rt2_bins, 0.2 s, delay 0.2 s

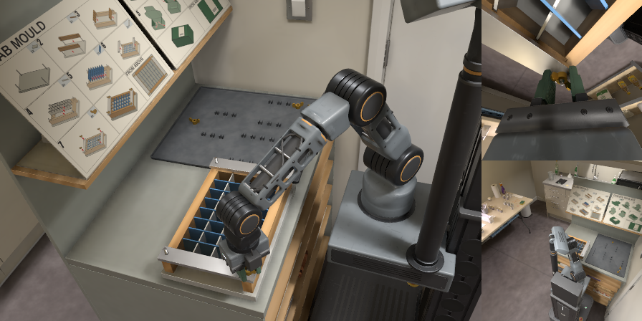R 313 405 99, 0 0 -100, -62 -79 0, 27. Base. Camera 18 934 968, 34 -66 -67, -92 -37 -10

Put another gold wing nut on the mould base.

0 128 128 128 128 128 128 142 128 128 128
